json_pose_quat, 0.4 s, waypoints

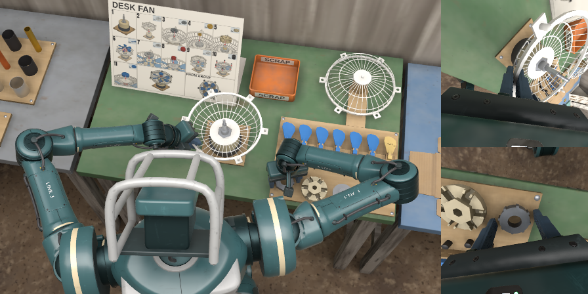R 303 -314 15, 1 0 -100, -4 100 0, 70. L 433 -65 96, 19 -49 -85, 27 -80 53, 7. Base. Camera -296 -85 1574, 43 -3 -90, -15 -99 -4
{"right": {"position": [0.303, -0.314, 0.015], "rotation": [0.003, -0.022, 1.000, 0.000], "gripper": 0.070}, "left": {"position": [0.433, -0.065, 0.096], "rotation": [0.269, 0.948, 0.160, 0.054], "gripper": 0.007}, "base": [0.000, 0.000, 0.000]}

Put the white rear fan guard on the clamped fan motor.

{"right": {"gripper": 0.026}, "left": {"gripper": 0.029}}
